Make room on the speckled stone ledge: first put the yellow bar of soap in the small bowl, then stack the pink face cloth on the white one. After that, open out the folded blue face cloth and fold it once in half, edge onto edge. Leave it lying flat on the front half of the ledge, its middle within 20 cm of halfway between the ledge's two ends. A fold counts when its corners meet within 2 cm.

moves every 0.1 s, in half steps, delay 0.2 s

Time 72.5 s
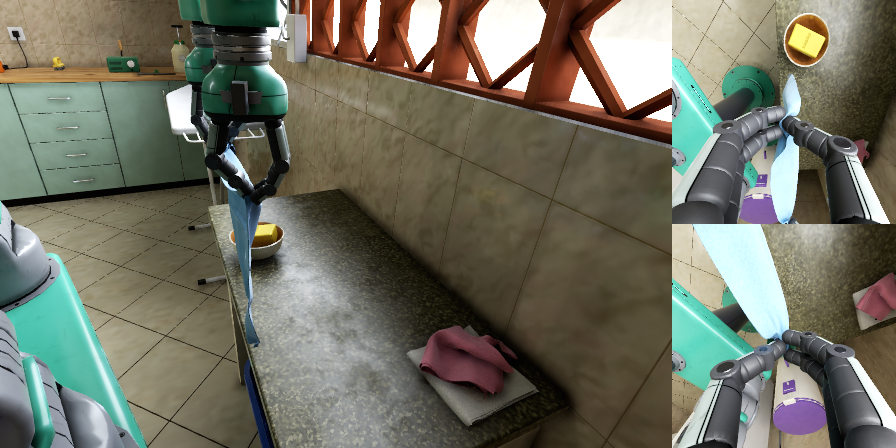C529 R481550355500600500600500506000t500494642i512506645m488506645e425464330 L457550409500600500595500532000t500506643i512494645m488493645e415457368

hold
hold
hold
hold
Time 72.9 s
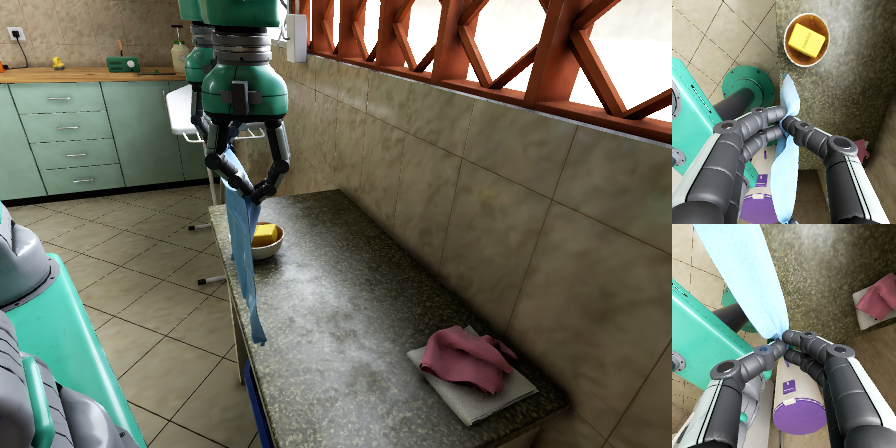C529 R481550355500600500600500506000t500494642i512506645m488506645e425464330 L457550409500600500595500532000t500506643i512494645m488493645e415457368

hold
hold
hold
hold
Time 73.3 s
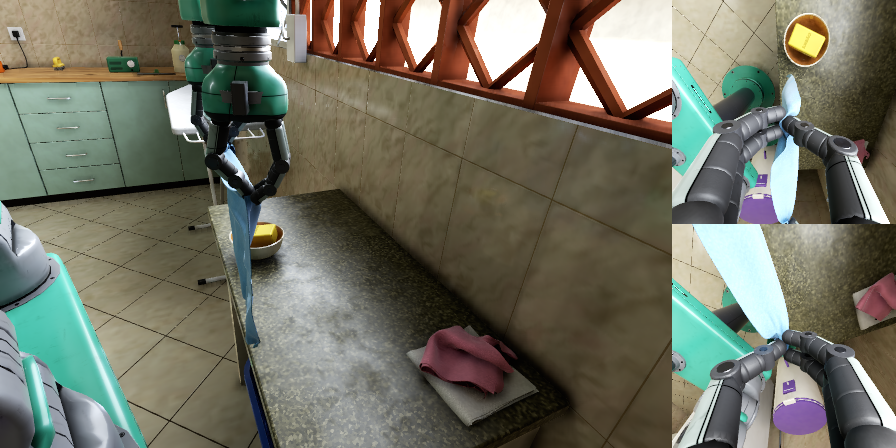C529 R481550355500600500600500506000t500494642i512506645m488506645e425464330 L457550409500600500595500532000t500506643i512494645m488493645e415457368

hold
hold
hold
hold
